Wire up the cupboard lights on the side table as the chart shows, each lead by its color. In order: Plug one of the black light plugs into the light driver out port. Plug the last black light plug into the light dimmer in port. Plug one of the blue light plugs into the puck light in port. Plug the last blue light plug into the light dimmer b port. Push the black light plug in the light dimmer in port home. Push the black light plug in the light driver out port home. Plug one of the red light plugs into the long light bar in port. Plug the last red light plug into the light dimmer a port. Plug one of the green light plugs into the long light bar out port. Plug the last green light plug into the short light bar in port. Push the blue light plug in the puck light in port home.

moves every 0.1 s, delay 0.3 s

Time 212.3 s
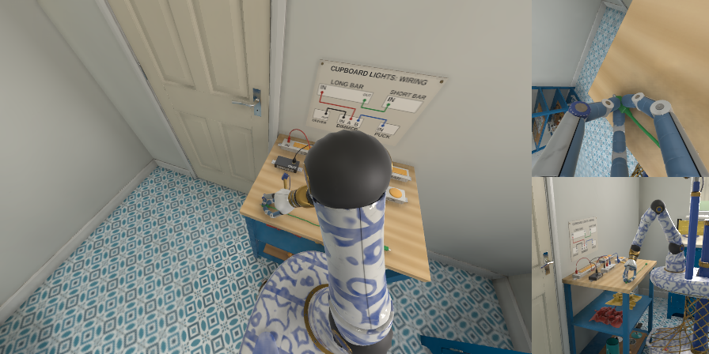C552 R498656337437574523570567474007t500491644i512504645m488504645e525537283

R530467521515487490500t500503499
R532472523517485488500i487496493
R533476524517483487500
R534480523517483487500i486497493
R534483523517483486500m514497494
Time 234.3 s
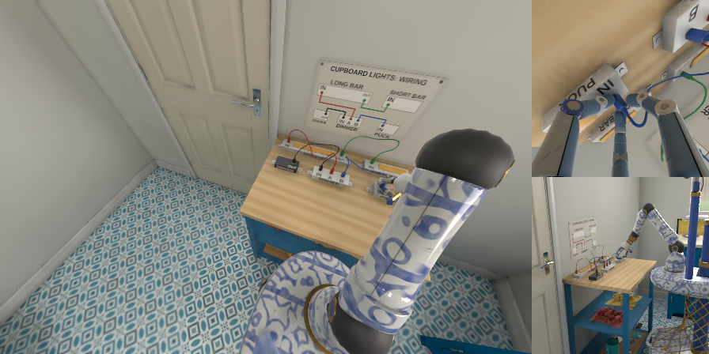C552 R621651358492579561490439578021t500481646i516509646m484509646e570547296

Rt500504500i496498500m504498500
Rt500505500i496498500
Rt500501499i497499499m503499499
Rt500505497i493496496m507496496
Rt500508495i489493493m512493493
Rt500509496i488493493m513493493
hold
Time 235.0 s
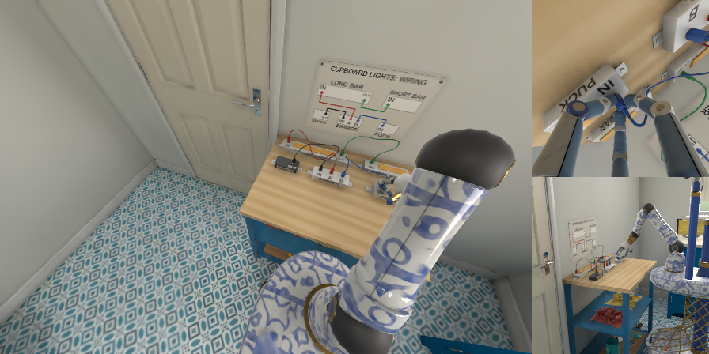C552 R621651357492579561490439578014t500485647i513507647m486507647e570547296

Ri488495494m512495494
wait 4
Rt500512493i482491488m518491489
R499501501t500517490i476488483m523488484
Rm524488484
R499502501
R499503501
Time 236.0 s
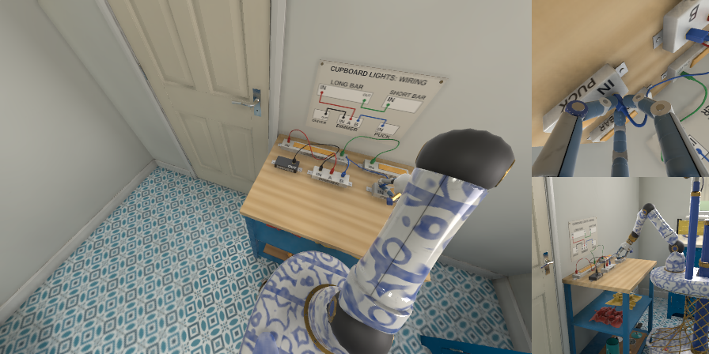C552 R621651358492579561490439579010t500488645i512506645m488506646e570547296

R499504501t500515492
R499505502
R499506502
R499507502
R499508503
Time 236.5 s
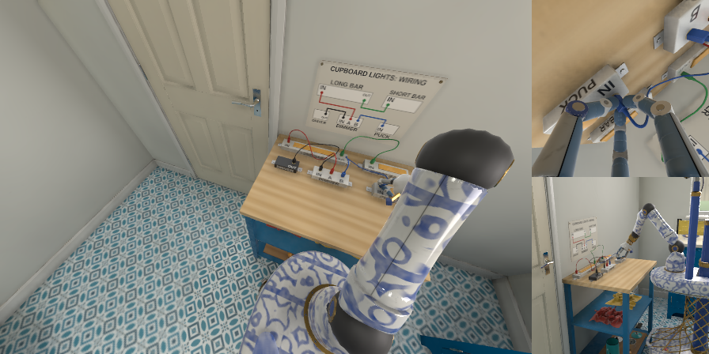C552 R621651358492579561490439578009t500489644i511506645m489506645e571547297

R499508503t500513493i475488483m523487484
Rt500514492i477486484
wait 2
R499503502t500507497i487493493m512493493
R499500501t500499500i499500500m500500501
Rt500499500i500501500m499501500
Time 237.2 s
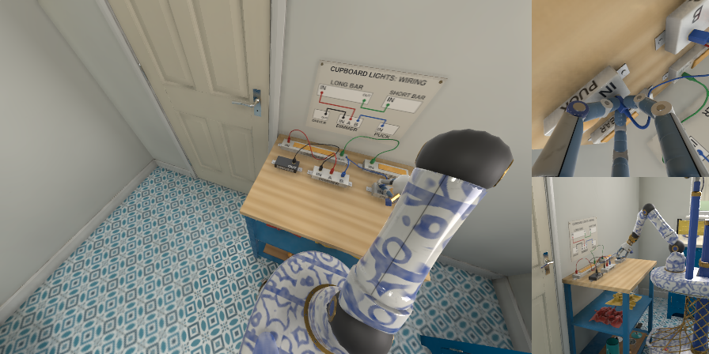C552 R621652358492579561490439578008t500491643i512507646m489507645e571547297

R500499500t500499500i501502500m499501500
R500493496t500498499i501502499m499501499
R501485491t500501499i499500499m501500499
R502476483t500495501i504503500m496503500
R504470477t500494502i504502501
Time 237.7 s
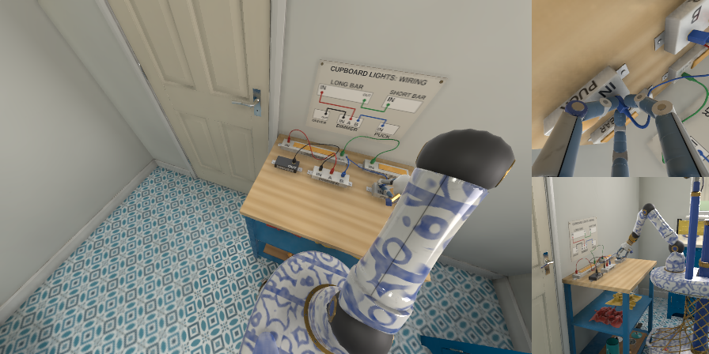C552 R621652357492579561490439578012t500488644i513508646m487507646e571547296

R505465471t500487503i509505501m491505501
R506462466t500494502i503501501m497502501
R505464460t500491501i506503500m494504500
R505468457t500496500i502501500m498502500
R503478459t500491500i507504500m493504500e492489475
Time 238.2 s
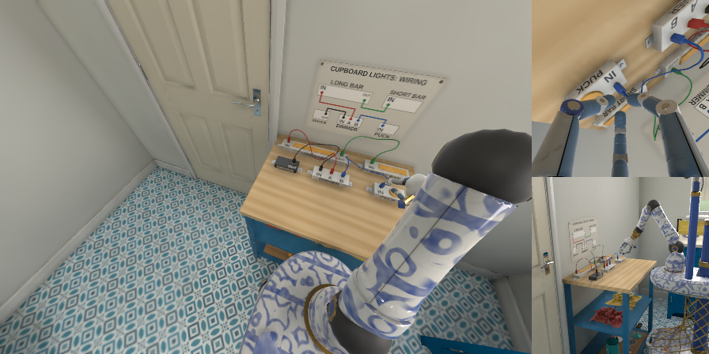C552 R623637346492579561489439578028t500479646i519512646m481511646e566537283

R500487463t500497500i503501500m497501500e493492481
R497496471t500493500i506504500m494503500
R496501479t500490500i509505500m491505500
R497503488t500485500i513508500m487508500
Rt500483500i516509500m484509500
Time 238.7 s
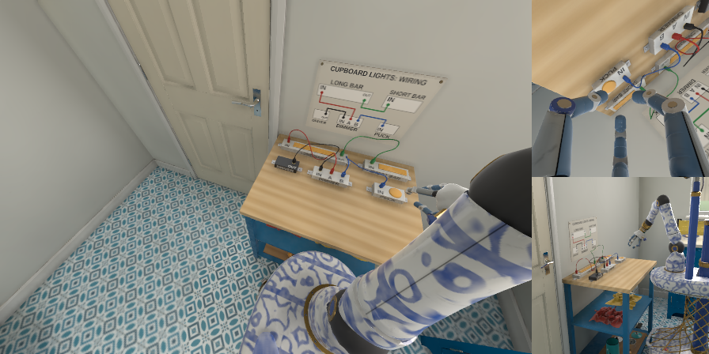C552 R625624326492579561490439578042t500470646i525514647m475514646e562531270

hold
Ri507504500m493504500
hold
hold
hold
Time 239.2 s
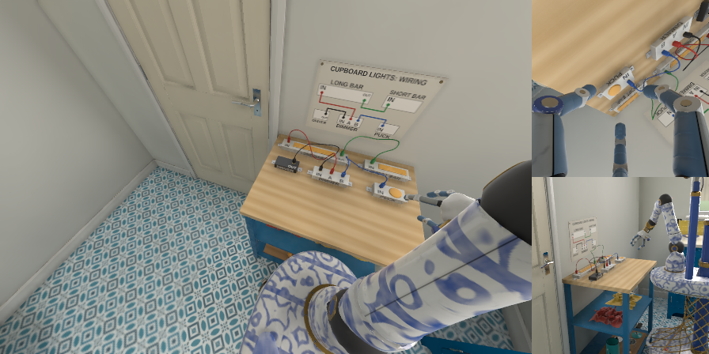C552 R624625322492579561489439578082t500450646i542524647m458524647e562531269

hold
hold
hold
hold
hold
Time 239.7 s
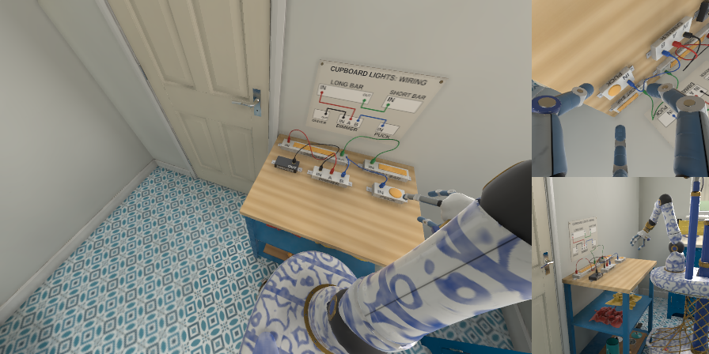C552 R624625322492579560489439579085t500449646i543525647m456525647e562531269

hold
hold
hold
hold
hold
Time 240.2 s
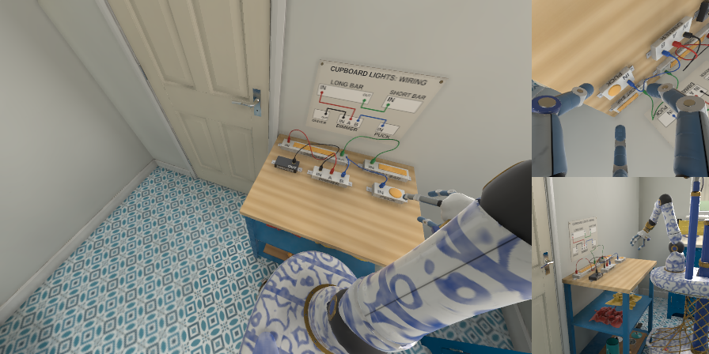C552 R624625322492579560489439579085t500449646i543525647m456525647e562531269

done
